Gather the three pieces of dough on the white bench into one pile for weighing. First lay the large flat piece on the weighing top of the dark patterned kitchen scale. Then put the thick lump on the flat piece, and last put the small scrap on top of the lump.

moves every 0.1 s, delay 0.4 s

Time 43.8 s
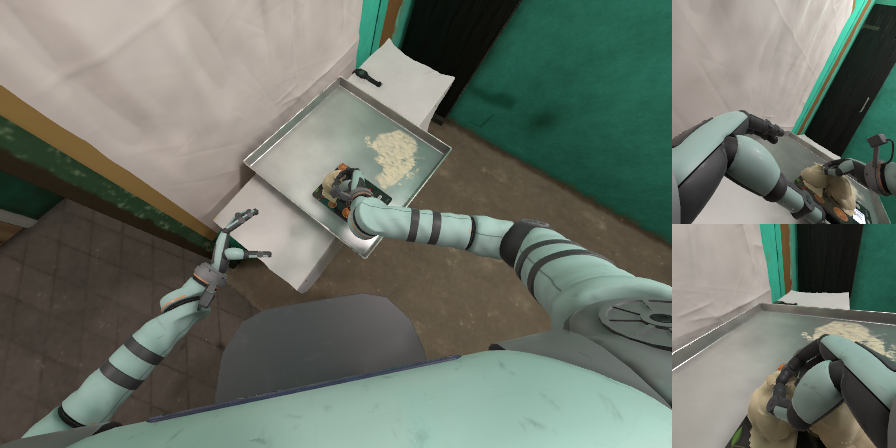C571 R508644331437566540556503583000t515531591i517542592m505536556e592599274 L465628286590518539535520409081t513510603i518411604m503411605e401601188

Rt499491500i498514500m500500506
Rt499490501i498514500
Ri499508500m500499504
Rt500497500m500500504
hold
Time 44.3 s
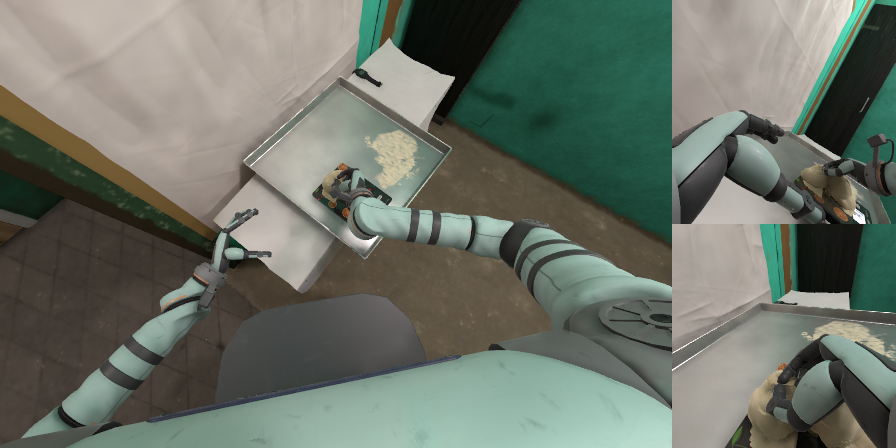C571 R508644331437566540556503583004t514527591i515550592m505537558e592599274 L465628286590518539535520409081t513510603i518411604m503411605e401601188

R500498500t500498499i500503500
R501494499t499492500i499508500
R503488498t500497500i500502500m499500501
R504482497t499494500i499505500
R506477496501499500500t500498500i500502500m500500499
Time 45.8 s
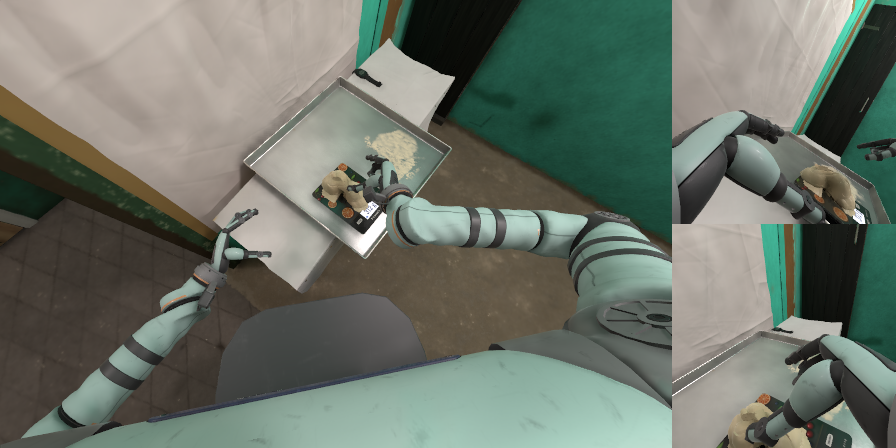C571 R522618321437566541548492587058t513491604i513587605m505537563e611585272 L465628286590518539535520409081t513510603i518411604m503411605e401601188

hold
hold
hold
hold
hold
hold
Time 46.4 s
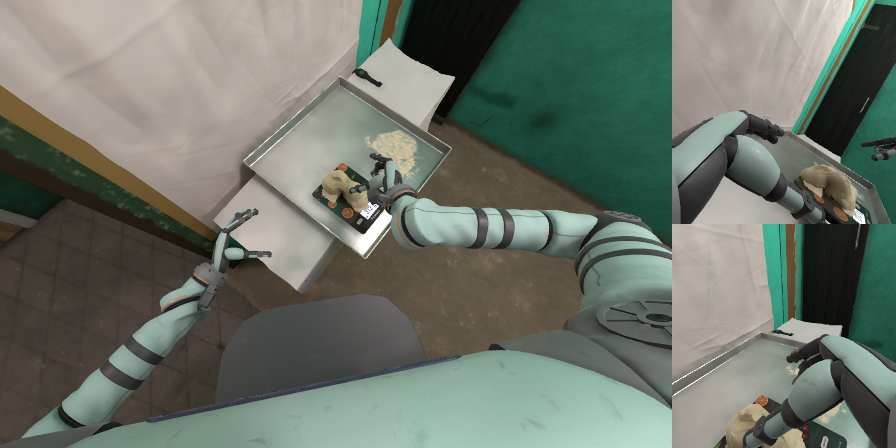C571 R522618320436566540547492588061t512490603i513589604m505537563e612584272 L465628286590518539535520409081t513510603i518411604m503411605e401601188

hold
hold
hold
hold
hold
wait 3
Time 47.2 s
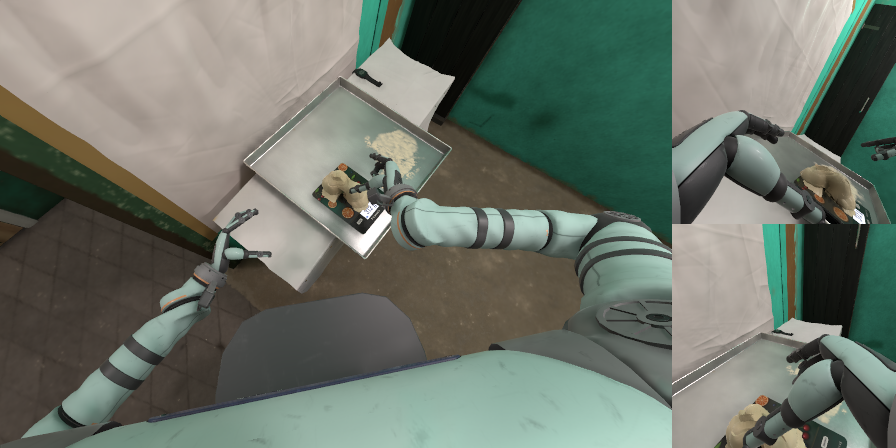C571 R522618320436566540547492588061t512490603i513589604m505537563e612584272 L465628286590518539535520409081t513510603i518411604m503411605e401601188

hold
hold
hold
hold
hold
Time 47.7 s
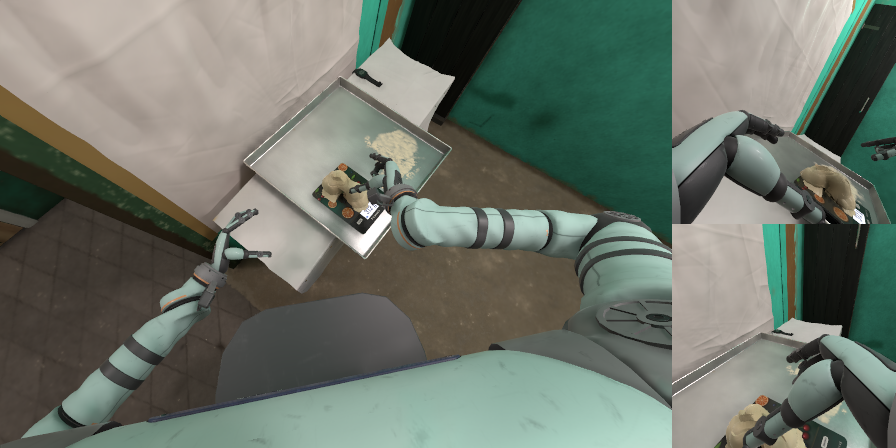C571 R522618320436566540547492588061t512490603i513589604m505537563e612584272 L465628286590518539535520409081t513510603i518411604m503411605e401601188

done
